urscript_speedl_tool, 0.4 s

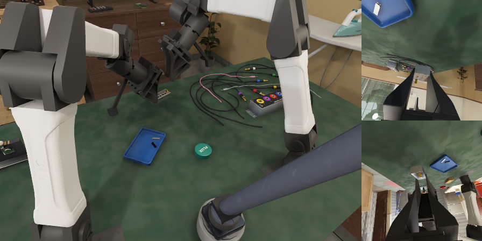R -12 356 625, -58 72 -38, 53 -2 -85, 26. L -72 422 587, 61 69 40, -59 6 80, 29. Camera 1307, 4 66 75, 100 -5 0

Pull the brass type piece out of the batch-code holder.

speedl(in_tool([-0.005, -0.003, 0.005, -0.01, -0.03, -0.05]), a=5) # right
rq_move(167) # right
speedl(in_tool([0.000, 0.000, 0.000, 0.00, 0.00, 0.00]), a=5) # left
rq_move(189) # left
